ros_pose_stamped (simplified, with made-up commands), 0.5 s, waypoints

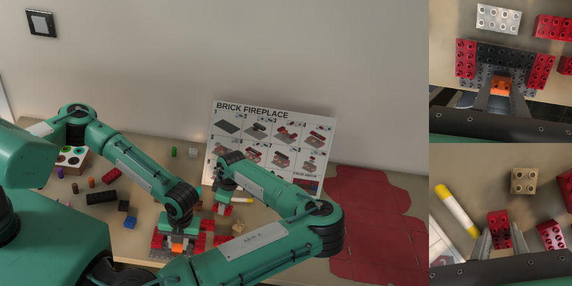R 594 -263 18, 1 0 -100, -100 -6 -1, 30. L 388 -197 46, 0 0 -100, 29 -96 0, 30. Base. Camera -157 -418 1012, 70 20 -68, 37 -92 11
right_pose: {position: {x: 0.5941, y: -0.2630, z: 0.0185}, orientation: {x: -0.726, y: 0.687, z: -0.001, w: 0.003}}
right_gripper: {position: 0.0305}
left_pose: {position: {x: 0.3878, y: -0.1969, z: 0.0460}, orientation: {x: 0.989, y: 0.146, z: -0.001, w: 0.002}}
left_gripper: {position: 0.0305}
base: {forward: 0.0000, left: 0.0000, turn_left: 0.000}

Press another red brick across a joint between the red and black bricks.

right_pose: {position: {x: 0.5945, y: -0.2630, z: 0.0191}, orientation: {x: -0.730, y: 0.683, z: 0.001, w: 0.002}}
right_gripper: {position: 0.0004}
left_pose: {position: {x: 0.3875, y: -0.1955, z: 0.0355}, orientation: {x: 0.989, y: 0.146, z: -0.002, w: 0.000}}
left_gripper: {position: 0.0000}
base: {forward: 0.0002, left: 0.0001, turn_left: 0.000}
